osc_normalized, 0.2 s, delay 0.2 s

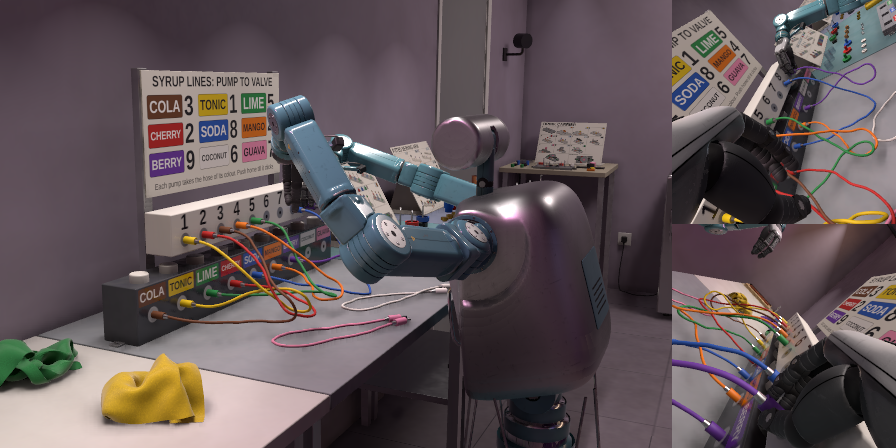R 659 -147 198, 7 42 -90, 1 91 42, 9, tips 18 34 124, 23 59 126, 6 58 126. L 422 370 288, 9 -17 -98, -58 79 -19, 25, tips 15 -27 124, 24 -67 126, 6 -67 125. Base. Camera -323 1693 520, 44 -88 -18, -90 -44 0

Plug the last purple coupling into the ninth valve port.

[0.013, -0.018, 0.001, -0.003, 0.014, 0.032, 1.00, -0.006, 0.001, 0.000, 0.000, 0.000, 0.000, 0.000, 0.000, 0.000, 0.000, 0.000, 0.000, 0.000, 0.000, 0.000, 0.48, 0.000, 0.000, 0.000, 0.000, 0.000, 0.000, 0.000, 0.000, 0.000, 0.000, 0.000, 0.000]
